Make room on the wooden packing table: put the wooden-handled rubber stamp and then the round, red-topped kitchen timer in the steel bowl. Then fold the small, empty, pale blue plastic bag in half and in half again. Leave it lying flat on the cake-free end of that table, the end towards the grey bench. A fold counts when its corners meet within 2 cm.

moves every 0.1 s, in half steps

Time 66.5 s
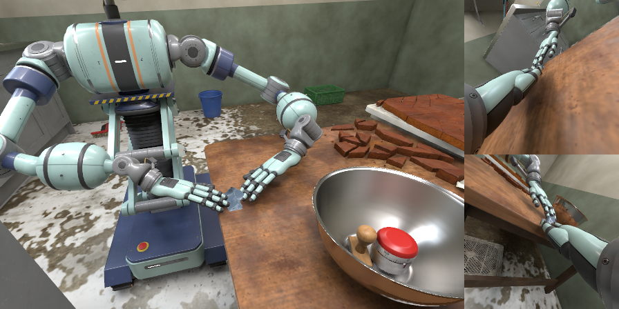C532 R471615359535593486590463479031t555604574i526644596m504654601r482645597e351565369 L520608371481595475577530557028t555396575i527358598m504348603r482355597e540564475

Rm500496504 L505468505
Ri501497504 L499476504
hold
Rm500497504
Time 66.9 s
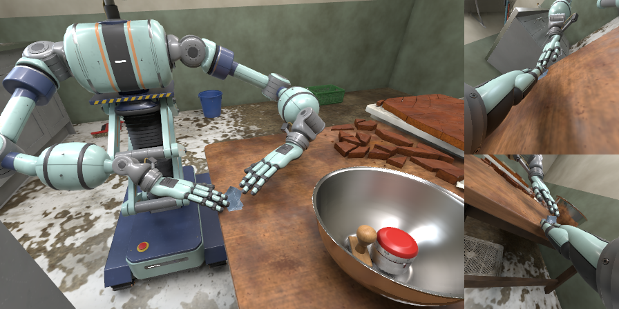C532 R471615359535593486590463479030t555604574i527644597m504654601r482645597e351565369 L521604371481595475577530557030t555396575i527357597m504346602r482355597e542562476

Ri500496503 L502500502
hold
Rm500496504
L497500503
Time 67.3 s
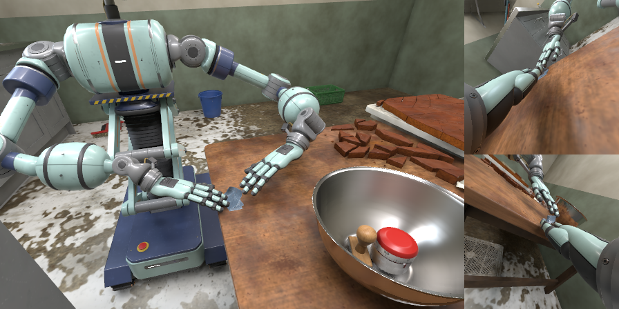C532 R471615359535593486590462479030t555604574i527643597m505654602r482645597e351565369 L521604371481595475577530557030t555396575i527357597m504346602r482355597e541562475

L484500500
Ri501497504 L470502495e496510481
L466508494
L474514496
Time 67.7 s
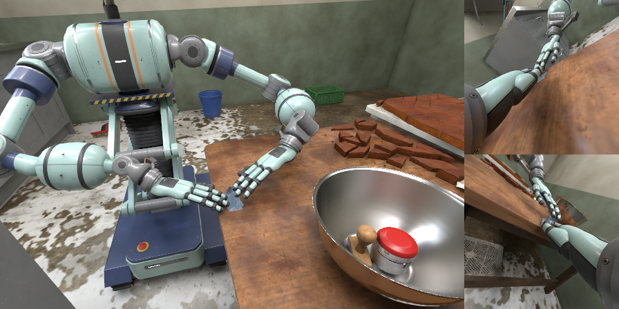C532 R471615359535593486590462479030t555604574i527643597m505653602r482645597e351565369 L515606369481595475577530557030t555396575i527357597m504346602r482355597e541562475

L485520501
Ri501497503 L497524503
Rm499496504 L503522505
L505518503
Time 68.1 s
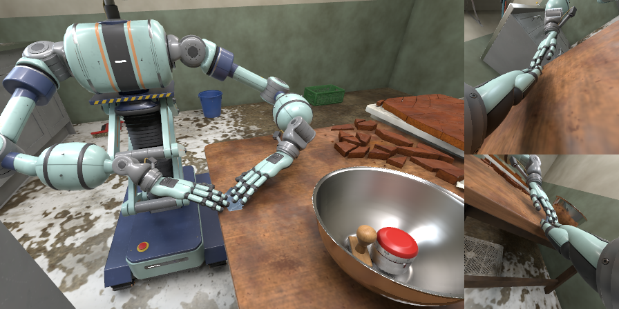C532 R471615359535593486590462479030t555604574i527643597m504653602r482645597e351565369 L515610369481595475577530557030t555396575i527357597m504346602r482355597e540565474

L505516503
L505514503
Rm500497505 L503508505
hold
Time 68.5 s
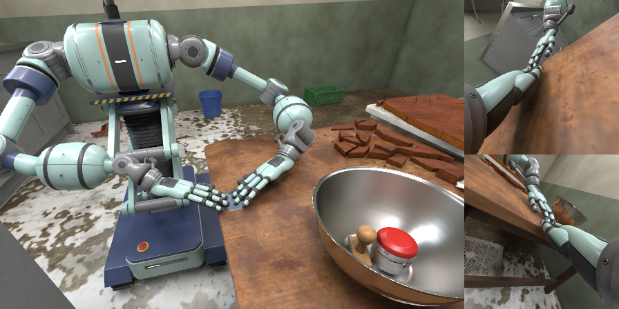C532 R471615359535593486590462479030t555604574i527643597m504654602r482645597e351565369 L515612369481595475577530557031t555396575i527356596m504345600r482355597e539566474

Lm500502502
Ri501498504 Lm500502503
Rm499497503 Li500502502m500503503
R496500501
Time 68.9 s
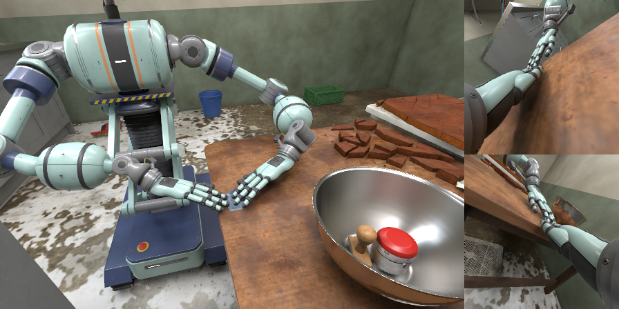C532 R471614359535592486590462479030t555604574i527643598m504653603r482645597e351565369 L515612369481595475577531557030t555396575i527356596m504346601r482355597e539566474

R491492502 Lm500503504
R491484504i500499502m499496503 Li500502502
R490478508i499500499m500501498 Lm500503504
R491474512i499502497m500503495 Li500502503m500503503
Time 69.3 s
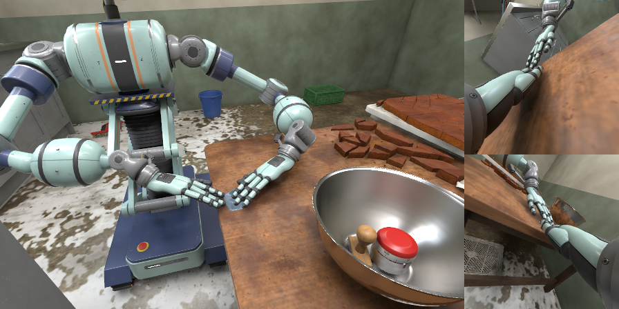C532 R469611360534593486591464478025t555604574i527640601m504647609r482645597e349562368 L516612369481595475577531556030t555396575i527356596m504346601r482355597e539566474

R493476515i500503496m501506493
R495484511i500503496 Lm500504503
hold
Rm500504495
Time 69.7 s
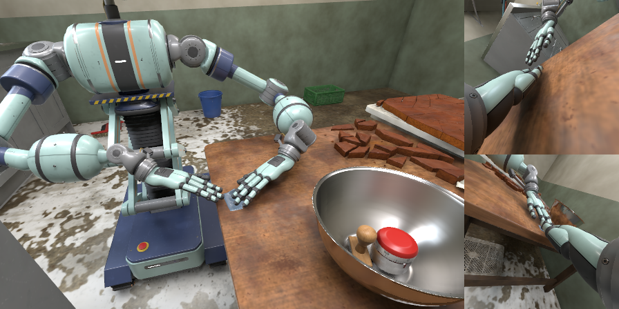C532 R468608362534593486591464478027t555604574i526640601m504650606r482645597e348561367 L516612369480595475577531556030t555396575i527356597m504347601r482355597e539566474

Lm500503504
hold
R508504510m500499500
R517510516m500503496 Li500502502
R517516516 Lm501503504
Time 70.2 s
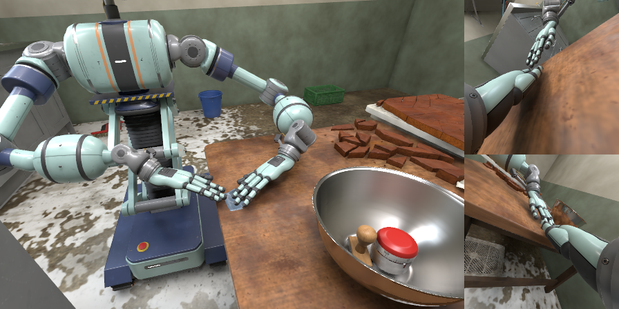C532 R470610363534593486591464479026t555604574i526640601m504649608r482645597e350562368 L516612369480595475577531556030t555396575i527357597m504347602r482355597e539566474

R510520510
R503522507
R499520504m500499500
R498520502i501503496m500503496
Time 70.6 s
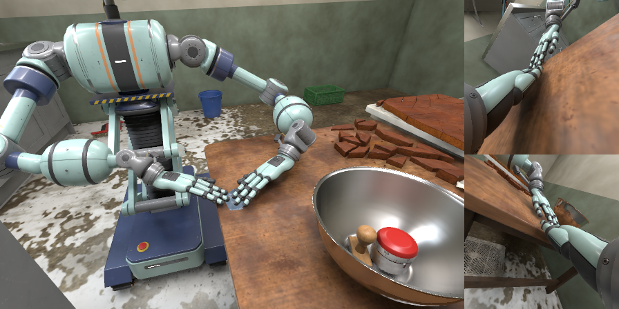C532 R471613364534593486590463479028t555604574i526642599m504651605r482645597e351565369 L516612369480595474576531556030t555396575i527357597m505346602r482355597e539566474

R496522501i501503496m500500499
R496520501i501503496m500500499
Ri501502497m500500498
Ri501502496m500500498 Lm500504503
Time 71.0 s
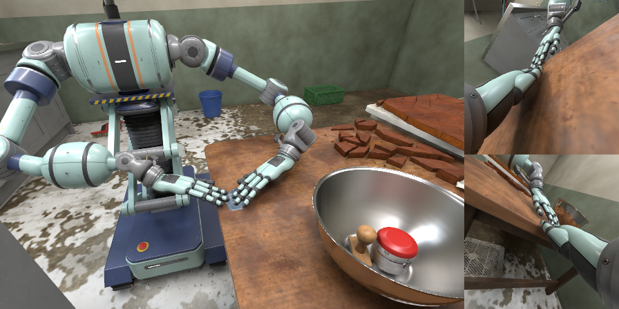C532 R471615364536592486590462479031t555604574i526644596m504654602r482645597e350567370 L516612369480595474576531557030t555396575i527357597m505346602r482355597e539566474

R498512502i501502496m500500498
Ri501502496m500500497
Ri502501496m500500496
R500504502i502502495m500500496
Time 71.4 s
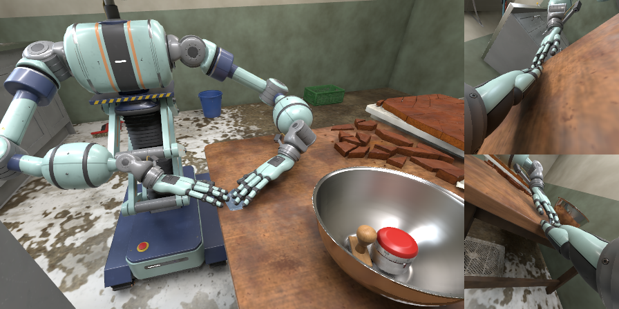C532 R471616364535592486590462479033t555604574i527647592m504656597r482646596e350568371 L515612369480595475576531556029t555396575i527357597m504347602r482355597e539567474

R500490502m500500498
R500478502i500499499m500499500
R504472493i499498503m500498504r500499501 Lm500503504
R508478483i499498504m500498505
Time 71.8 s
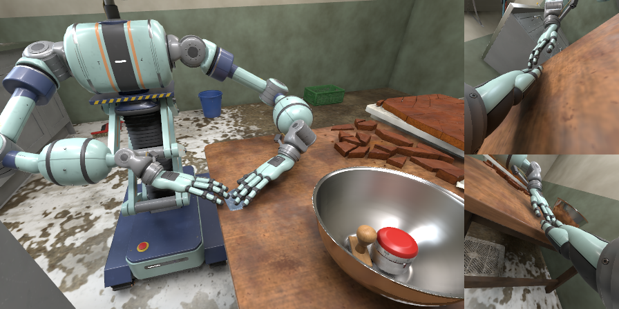C532 R471612362534593486591464478032t555604574i528646591m504655598r482645598e351564369 L516612369480595475577531556029t555396575i527357597m504347602r482355597e539567474

R507500485i499498505m500498505 Li500501501
R503518495i499498504m500498504 Lm500503503
R500528502i499498503m500499502
R499526504
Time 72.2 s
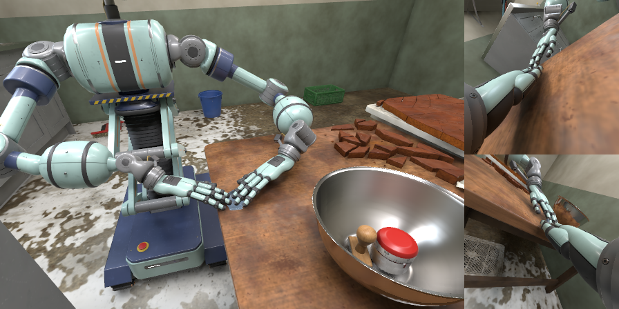C532 R472615361534593486591464479031t555604574i526645594m504655600r482645598e352564369 L516612369480595475577531556029t555396575i527357597m504347602r482355597e539566474

Ri500499502
R498510502i501497504
R498494502m500497504
R498478500m501496505
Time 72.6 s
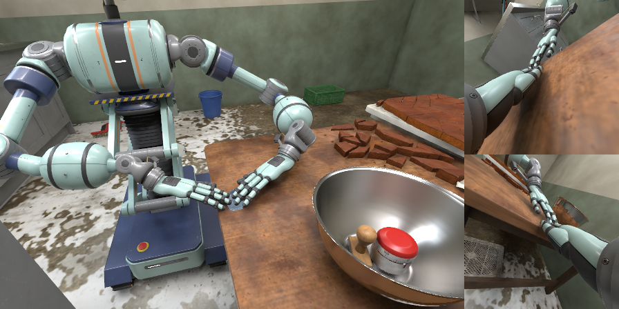C532 R472614361535593486590463479031t555604574i527644596m504654601r482645597e352566369 L516612369480595475577531556030t555396575i527356597m504347601r482355597e539567474

R505474487i500496505 Lm501503504
R508480475i500498502m500499501
R507498479i500500499m500501499
R502516490i500501498
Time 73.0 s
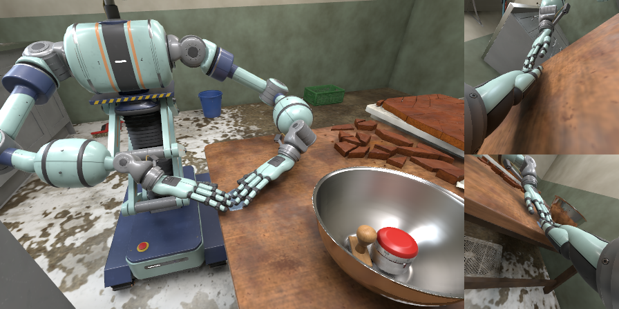C532 R473612357534593486591464478029t555604574i527642598m505653603r482645597e354561367 L516612369480595475576531556030t555396575i527356597m505346602r482355597e539566474

R500528498i500502498m500501499 Lm500503504
R500526502
R500518502 Li500502502
R499510504
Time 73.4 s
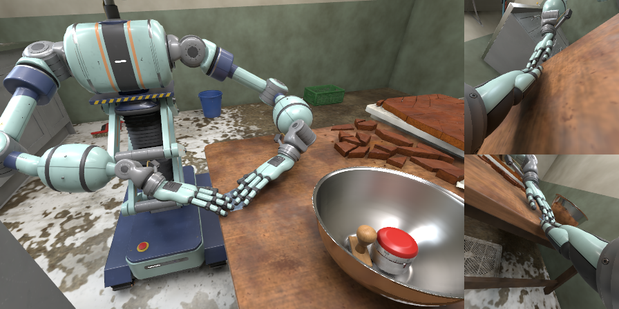C532 R474615356535593486590462479033t555604574i527646593m505656599r482645597e354563368 L516612369480595475576531557030t555396575i527357597m504346602r482355597e539566474

R499496504i499496504m500496504 Li500501502
R497480503i499496505m500496505
R489470504i499496504m500496505 Lm500503503
R478464505i500499501m500499501 Li500501501
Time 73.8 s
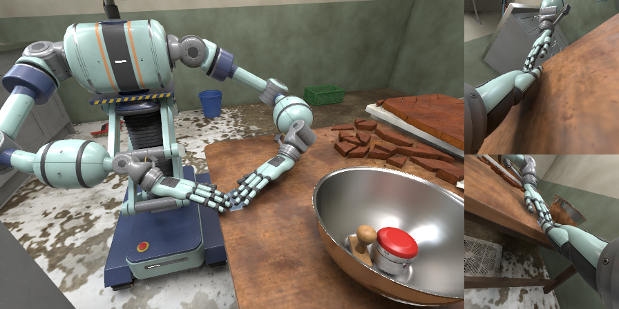C532 R472611356534593486591464479028t555604574i526642598m504652604r482645597e353561367 L516612369480595474577531556030t555396575i527356597m504346602r482355597e539566474

R466464506i500501499m500501499 Li500500499
R455466508 Li500501500
R455472506 Li500502501m500504504
R464478506
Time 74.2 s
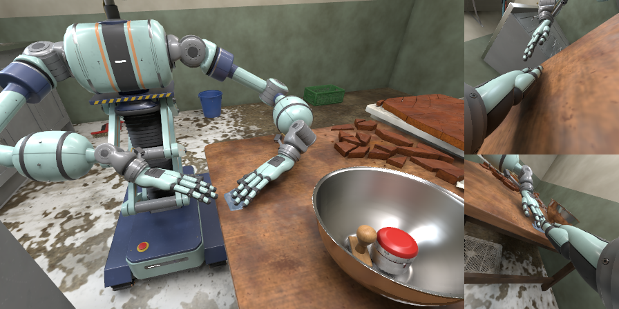C532 R463605357534593486591464478030t555604574i526643597m504653602r482645598e344556365 L516612369480595475577531556030t555396575i527357596m504346602r482355597e539567474

R481488504
Li500501502
hold
hold
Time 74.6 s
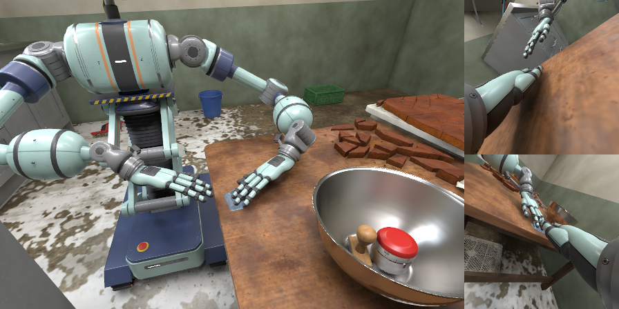C532 R462604357534593486591464478030t555604574i526643597m504653602r482645598e342555365 L516612369480595475577531556030t555396575i527357597m504347602r482355597e539566474

hold
L515502507
L531502509
L540502511
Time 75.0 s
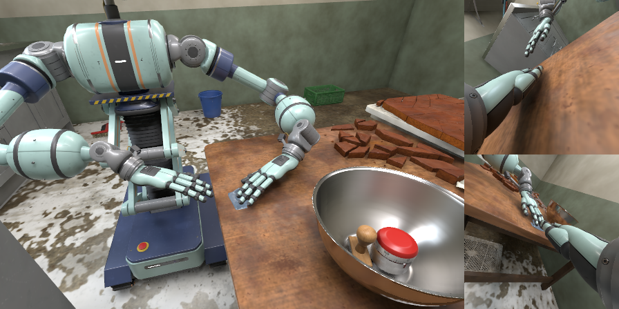C532 R462604357534593486591464478030t555604574i526643597m504653602r482645598e342555365 L520612370480595475577531556030t555396575i527356597m504347602r482355597e539566475

L542502512
L540502513
L534502512
L521502509m501503504
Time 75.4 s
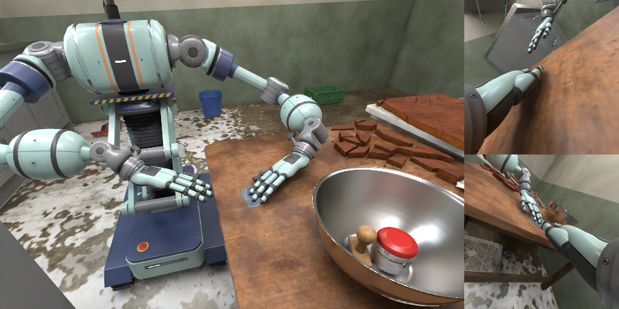C532 R462604357534593486591464478030t555604574i526643597m504653602r482645598e342555365 L527612372480595475577531556030t555396575i527357597m504347602r482355597e540565475

hold
hold
hold
L501488504m500504504
L501474504
